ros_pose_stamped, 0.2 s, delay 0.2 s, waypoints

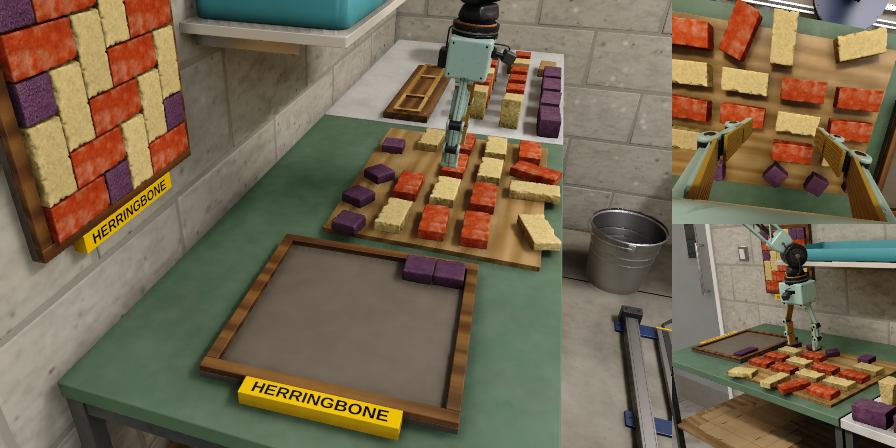R 746 -334 114, 5 2 -100, -1 100 2, 120. Base. Camera 621 846 622, 27 -81 -52, -95 -32 1
pose: {position: {x: 0.7461, y: -0.3336, z: 0.1136}, orientation: {x: -0.006, y: 1.000, z: 0.010, w: 0.024}}
gripper: {position: 0.1198}
base: {forward: 0.0000, left: 0.0000, turn_left: 0.000}

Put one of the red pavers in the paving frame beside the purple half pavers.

pose: {position: {x: 0.7499, y: -0.4238, z: 0.0890}, orientation: {x: -0.004, y: 1.000, z: 0.001, w: 0.025}}
base: {forward: 0.0000, left: 0.0003, turn_left: 0.000}
